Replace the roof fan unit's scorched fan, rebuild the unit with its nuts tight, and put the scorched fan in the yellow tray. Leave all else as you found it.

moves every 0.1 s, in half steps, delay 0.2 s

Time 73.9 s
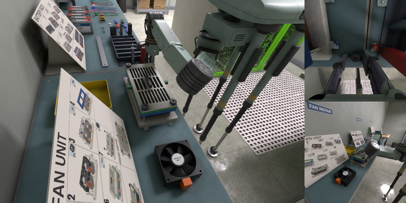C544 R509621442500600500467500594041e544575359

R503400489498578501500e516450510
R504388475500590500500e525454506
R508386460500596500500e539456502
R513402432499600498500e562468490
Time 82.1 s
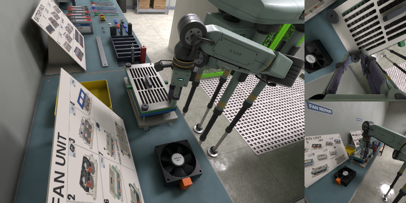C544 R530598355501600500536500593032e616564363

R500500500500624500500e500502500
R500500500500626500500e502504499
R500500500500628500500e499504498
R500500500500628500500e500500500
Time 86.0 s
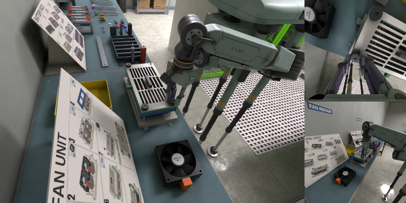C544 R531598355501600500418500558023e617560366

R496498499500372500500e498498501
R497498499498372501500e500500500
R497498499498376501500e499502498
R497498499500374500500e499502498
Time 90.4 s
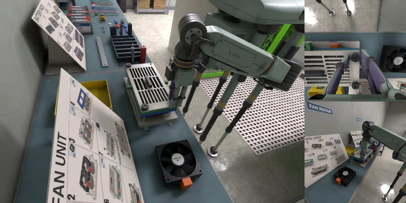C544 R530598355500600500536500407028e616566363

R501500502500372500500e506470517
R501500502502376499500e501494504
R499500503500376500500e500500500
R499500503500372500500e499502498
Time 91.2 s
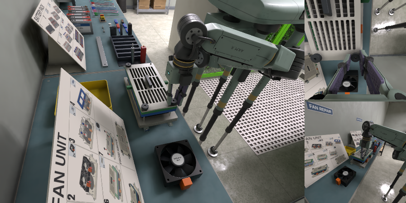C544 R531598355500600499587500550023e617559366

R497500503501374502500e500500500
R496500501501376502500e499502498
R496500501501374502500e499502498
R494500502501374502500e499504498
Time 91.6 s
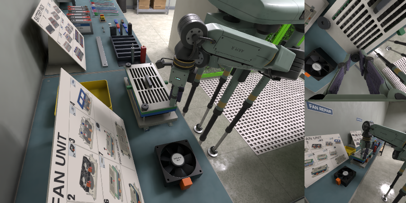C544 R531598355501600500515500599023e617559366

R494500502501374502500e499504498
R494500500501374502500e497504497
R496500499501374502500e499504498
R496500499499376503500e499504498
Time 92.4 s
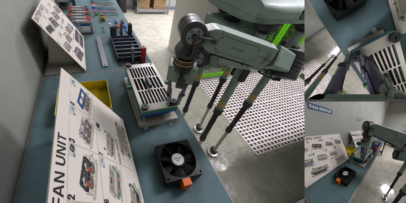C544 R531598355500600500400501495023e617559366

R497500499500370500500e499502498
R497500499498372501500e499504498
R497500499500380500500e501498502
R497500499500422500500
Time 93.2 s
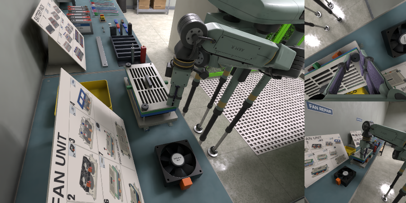C544 R530598355500600500484500401023e617558367

R500500500500600500509e495526485
R500500500500626500500
R500500500500626500500e495514491
R500500500500628500500e496512493
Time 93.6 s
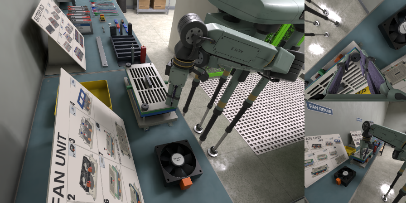C544 R530598355500600500443500417032e616563364

R500500500500628500500e499502498
R498500501500628500500e500500500
R500500500500628500500e501496502
R500500500500624500500e500500500
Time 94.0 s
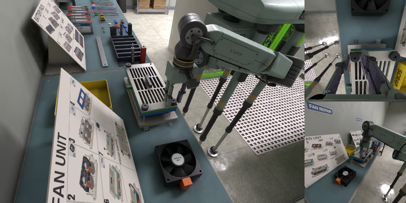C544 R530598355500600500400500493032e616564364

R500500500500626500500e503496503
R500500500500628500500e503496503
R500500500500628500500e500500500
R500500500500628500500e499502498
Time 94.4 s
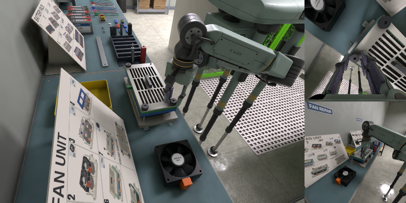C544 R530598355500600500431500572032e616563364

R500500500500628500500e499504498
R500500500500626500500e499504498
R500500500500628500500e501496502
R500500500500626500500e501494504
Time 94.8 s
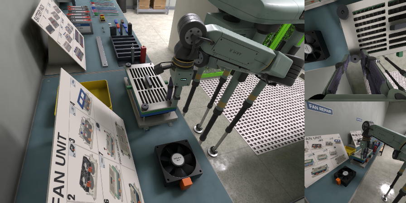C544 R530598355500600500514500599032e616564363

R500500500500628500500e500502500
R500500500500626500500e499504498
R500500500500628500500e499502498
R500500500500624500500e500500500
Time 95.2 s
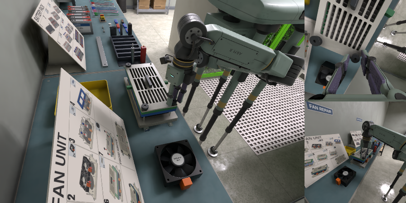C544 R530598355500600500586500551032e616564364

R500500500500624500500e501496502
R499500498500628500500e501496502
R500500500500626500500e499502498
R500500500500628500500e494524487
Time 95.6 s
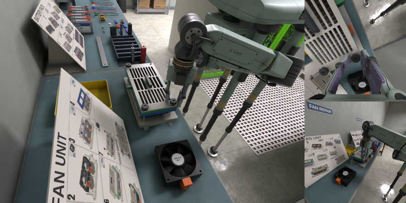C544 R530598355500600500594500466032e616563364

R500500500500618500500e496514493
R500502500500576500500e500500500
R500500500500532500500
hold
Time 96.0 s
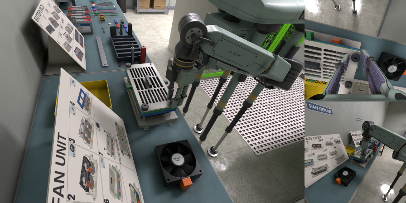C544 R530598355500600500537500407032e616566363

hold
R500500500500450500487
R500500500500400500500
R500498500500376500500e507462521
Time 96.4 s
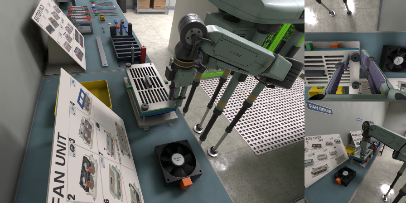C544 R530598355500600500533500406032e616564363

R501498502500374500500e501482510
R501498502500374500500e498500501
R499498503500374500500e500500500
R499498503500374500495e500498500
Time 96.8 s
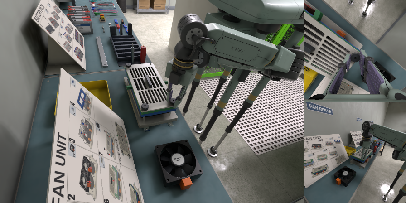C544 R530598355500600500593500464023e617560366

R499498503501374502500e500498500
R497498503501374502500e500500500
R497498503501374502500e499504498
R497498503501372502500e499504498
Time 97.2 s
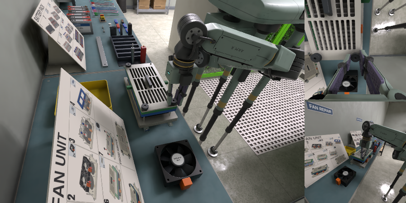C544 R531598354501600499587500550023e617559366

R497498503501374502500e499502498
R494498502501374502500e499504498
R494498502501372502500e500500500
R494498502499374503500e500502500
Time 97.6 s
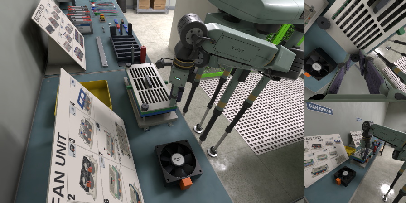C544 R531598355501600500515500599023e617559366

R494498502499372503500e502500499
R496498499499376503500e500500500
R496498499499374503500e499504498
R496498499499374503500e499504498
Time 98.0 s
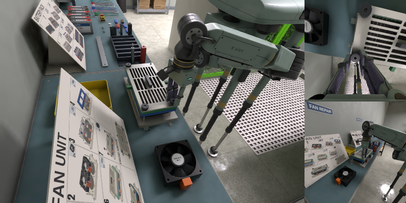C544 R531598355501600500433500574023e617559366

R496498499499372503500e499502498
R496498499499374503500e499502498
R497498499500374500500e499504498
R497498499500372500500e498500501
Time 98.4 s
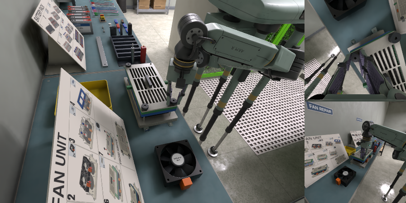C544 R531598355500600500400500495023e617560366

R497498499498374501500e501496502
R497498499498374501500e501496502
R497498499500382500500e503498501
R499498498500422500500
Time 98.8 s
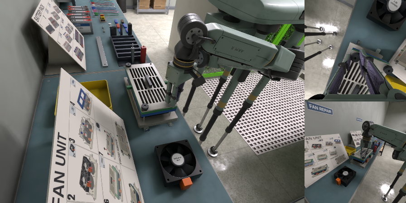C544 R530598355500600500441500419023e617559366

R500498500500468500500
hold
hold
hold
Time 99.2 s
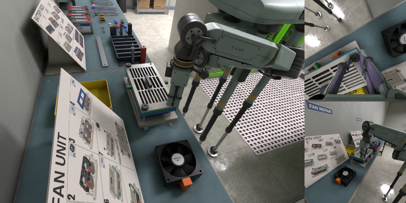C544 R530598355500600500483500401023e617559367

hold
hold
R500496500
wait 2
R500496500500546500510
R500496500500592500509e496522487
R500498500500616500500e495528485
R500502500500618500500e497518491
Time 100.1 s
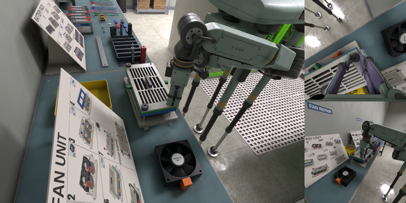C544 R530597355500600500464500407028e617561365

R500502500500618500500e497518491
R500500500500618500500e499502498
R500500500500620500500e501492504
R500500500500616500500e501496502
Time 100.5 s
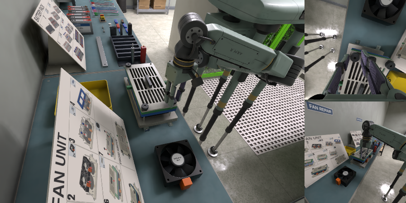C544 R530597355500600500407500464032e616564363

R500500500500620500500e501498502
R500500500500620500500e499504498
R500500500500620500500e502502499
R500500500500616500500e500500500
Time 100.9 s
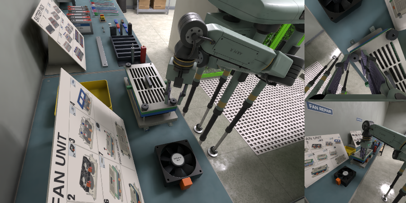C544 R530597355500600500411500545032e616563364

R500500500500618500500e501506497
R500500500500618500500e502502499
R500500500500620500500e503494503
R500500500500618500500e501496502
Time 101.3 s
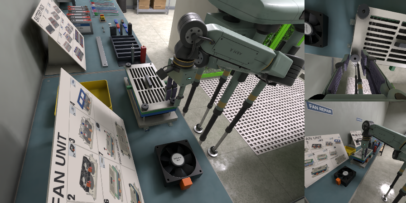C544 R530597355500600500473500596032e616564363

R500500500500618500500e501498502
R500500500500616500500e499504498
R500500500500616500500e499502498
R500500500500618500500e500500500
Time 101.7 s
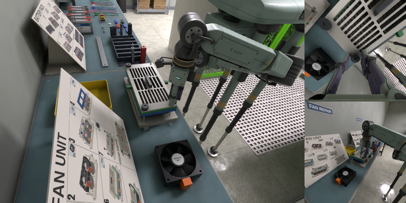C544 R530597355500600500553500585032e616564364

R500502500500620500500e499506498
R500500500500620500500e500500500
R500500500500618500500e501492504
R500500500500610500500e501496502
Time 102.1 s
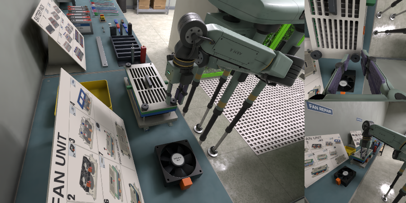C544 R530597355500600500598500518032e616564363

R500500500500572500500
hold
R500500500500504500500
hold
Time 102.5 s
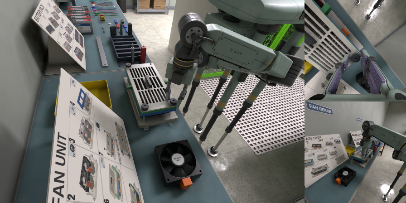C544 R530597355500600500590500456032e616564363

hold
hold
hold
R500502500
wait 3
R500500500500454500486
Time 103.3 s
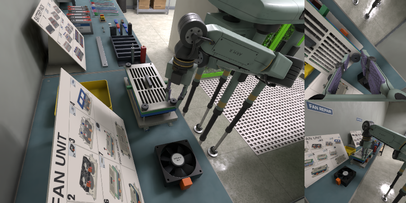C544 R530598355500600500590500456032e616564363

R500500500500408500500
R500498500500384500500e506470517
R500498500500384500500e501494504
R498498501501384502500e499502498
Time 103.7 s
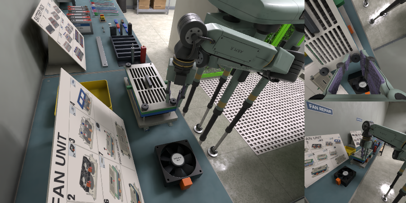C544 R531598355501600500600499507024e617559366

R498498501501382502500e499502498
R498498501500382500500e500498500
R497498499500382500500e497500499
R498498501500382500500e499502498
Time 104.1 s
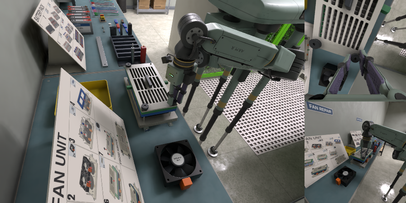C544 R531598355501600500563500578024e617560366

R498496501500380500500e500500500
R498496501500380500500e500502500
R498496501498380501500e501498502
R498496501498382501500e500500500
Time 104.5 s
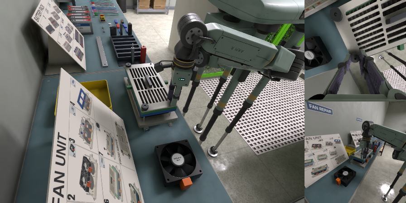C544 R531598355501600500485500599023e617560366

R498496501500382500500e500496500
R498496501500382500500e500498500
R498496501500382500500e500500500
R498496501498382501500e501498502
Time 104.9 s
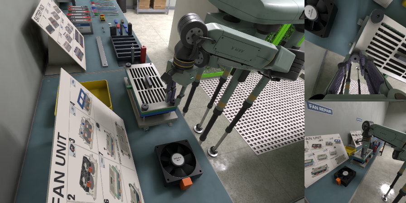C544 R531597355500600501416500555023e617560366

R498496501498382501500e497500499
R498496501500382500500e498496501
R498494501501382502500e498498501
R498496501500382500500e501498502
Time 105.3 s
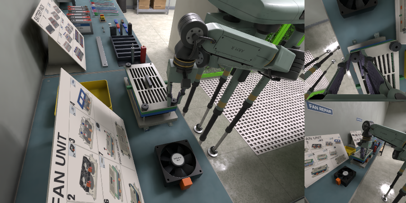C544 R531597355500600500403500475023e617560366

R498500501500382500500e499502498
R498500501500382500500e499504496
R498500501500388500500e499502498
R498500501501428502500
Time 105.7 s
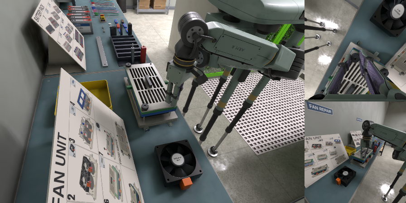C544 R531597355500600500453500412023e617559366

R498500501501470502500e500502500
hold
hold
R491474499500512500490
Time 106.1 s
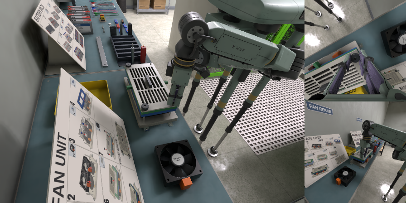C544 R531597355500600500484500401023e617560366

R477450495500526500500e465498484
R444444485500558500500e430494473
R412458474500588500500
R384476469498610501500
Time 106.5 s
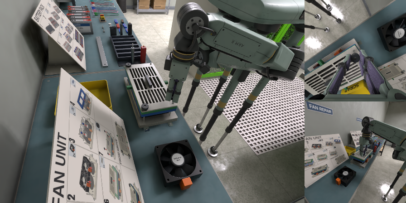C544 R525589353500600500465500406023e610559363

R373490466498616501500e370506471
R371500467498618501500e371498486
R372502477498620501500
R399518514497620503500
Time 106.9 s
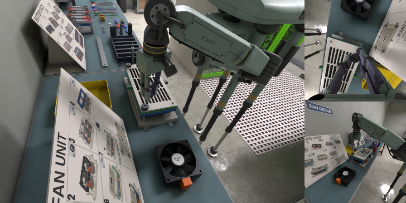C544 R501585347501600502409501459024e583559357

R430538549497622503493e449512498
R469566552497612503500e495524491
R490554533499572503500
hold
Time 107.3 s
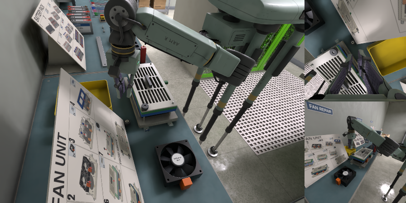C544 R486593353500600500408500539015e570562356

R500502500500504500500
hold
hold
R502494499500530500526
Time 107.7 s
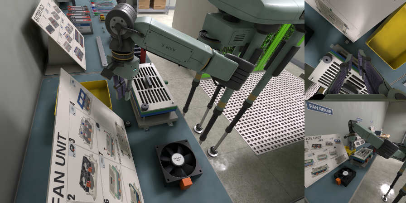C544 R485596354500600500414500550015e571564355

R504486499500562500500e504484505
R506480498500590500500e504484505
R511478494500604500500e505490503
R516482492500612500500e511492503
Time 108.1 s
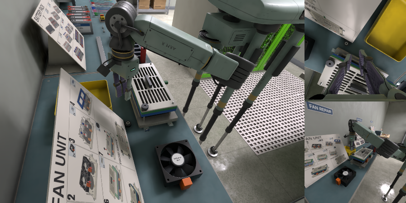C544 R486594354500600500438500578029e571562356

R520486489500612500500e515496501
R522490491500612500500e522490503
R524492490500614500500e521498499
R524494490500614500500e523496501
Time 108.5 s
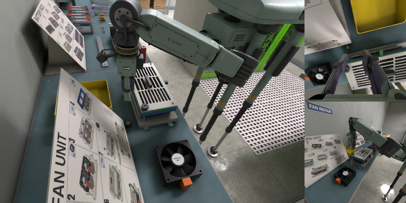C544 R490590352500600500512500599041e574561356

R523498488500614500500e521500499
R524498490499616498500e521500499
R526500489500614500500e525500500
R526500489500616500500e523502499
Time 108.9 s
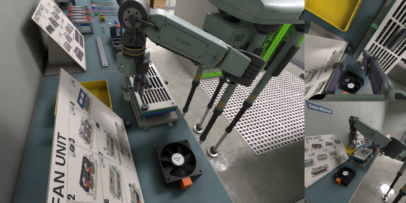C544 R495590350500600500579500561041e579561356

R525502487500612500500e526498502
R522504491500614500500e523502501
R522508491500612500500e526500502
R520512491500614500500e520512496
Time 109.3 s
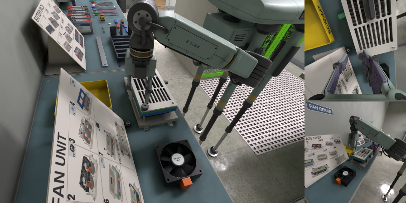C544 R499590348500600500600500495041e583561356

R520514491499610498500e521504499
R515518493499604498500e516510499
R509518495500590500500e509518495
R504522499500566500500
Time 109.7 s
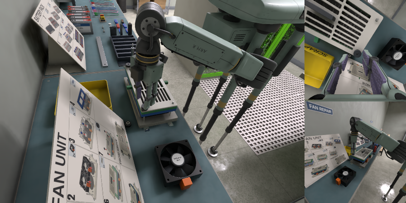C544 R504593346500600500561500420041e588562356

R502520499500538500500
R500520500500518500500
R500516500
R500512500
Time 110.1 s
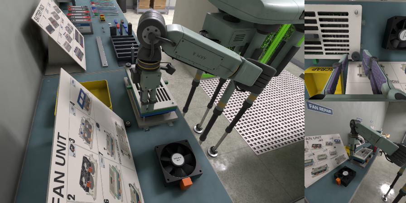C544 R504597346500600500531500405041e589567355

R500506500500500500500
hold
hold
R500500500500500500468
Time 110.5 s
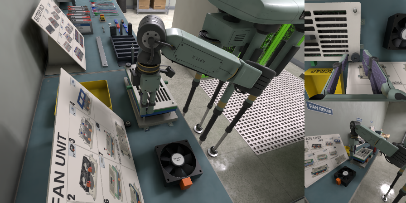C544 R504599346500600500531500405041e589568354

hold
hold
hold
hold
hold
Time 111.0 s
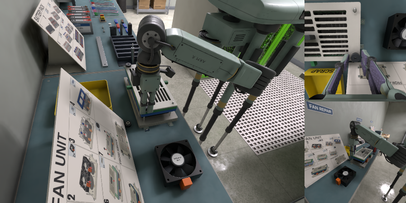C544 R504599346500600500531500405025e589568354

hold
hold
R500500500500492500500
R500498500500450500500
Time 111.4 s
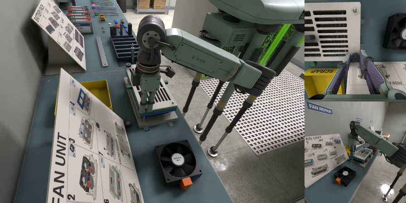C544 R504599346500600500531500405024e589568354

R500498500500404500500
R500498500500378500500
R500498500500372500500e510456518
R500498500500372500500
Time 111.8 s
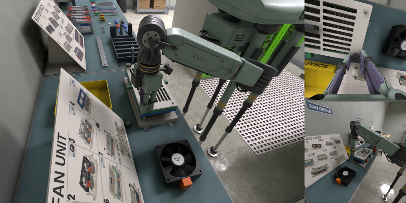C544 R504599346500600500568500426023e590564356

R500498500500374500500e503484508
R500498500500374500500
R498498501500374500500e497504499
R499498503500374500500e500500500
